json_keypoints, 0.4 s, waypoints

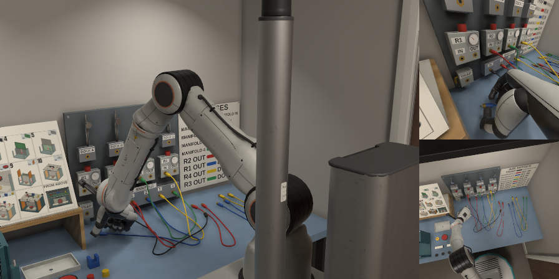R 782 91 21, 47 27 -84, 49 -87 0, 10, tips 25 44 155, 25 90 157, 9 62 105, -14 57 94, -30 56 84. Base. Camera -507 652 689, 75 -61 -25, -63 -77 -1
{"arm": {"points": [725.4, 58.8, 122.2, 774.4, 104.1, 21.3, 789.3, 77.7, 21.2], "thumb": [24.6, 44.1, 154.8], "index": [24.9, 89.5, 156.6], "middle": [8.8, 61.6, 105.2], "ring": [-14.2, 56.8, 93.9], "little": [-30.2, 55.6, 84.5]}, "base": [0.0, 0.0, 0.000]}

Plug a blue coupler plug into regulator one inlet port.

{"arm": {"points": [726.9, 57.8, 120.7, 775.6, 102.9, 19.6, 790.5, 76.5, 19.5], "thumb": [24.7, 44.1, 154.8], "index": [24.8, 89.2, 156.5], "middle": [8.3, 61.7, 104.5], "ring": [-14.3, 57.6, 93.0], "little": [-30.6, 55.8, 83.9]}, "base": [0.1, 0.0, 0.000]}
